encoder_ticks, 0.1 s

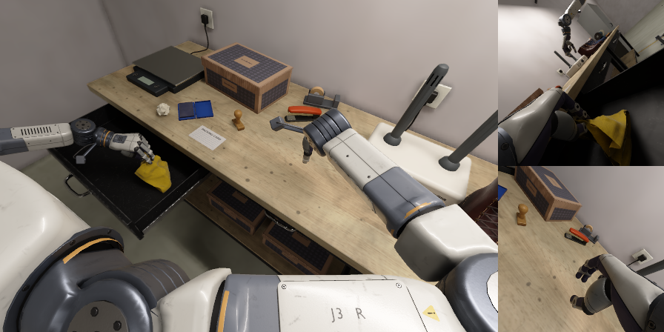R joints 117 71 -123 113 -116 47 -131, 566 -334 1032, 9 1 -100, 99 7 9, 34, tips 15 22 125, 24 71 125, 6 71 125, -10 40 66, -21 39 60. L joints 23 63 -50 99 138 -37 -100, 470 202 853, 26 -46 -85, -19 84 -51, 0, tips 14 -35 125, 24 -47 125, 7 -49 126, -10 -43 56, -22 -42 51. Torso joints 724. Base. Camera 82 -337 1510, 60 22 -77, 38 -92 3
3376,2856,648,3330,728,2586,561,34,15,22,125,24,71,125,6,71,125,-10,40,66,-21,39,60,2305,2767,1482,3176,3618,1625,915,0,14,-35,125,24,-47,125,7,-49,126,-10,-43,56,-22,-42,51,724,0,0,2048

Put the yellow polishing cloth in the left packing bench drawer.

3375,2856,648,3330,728,2585,562,33,15,23,125,24,71,125,6,71,125,-10,40,65,-21,39,60,2290,2757,1507,3114,3649,1556,871,0,16,-49,121,22,-42,123,6,-42,123,-10,-43,56,-22,-41,51,724,0,0,2048
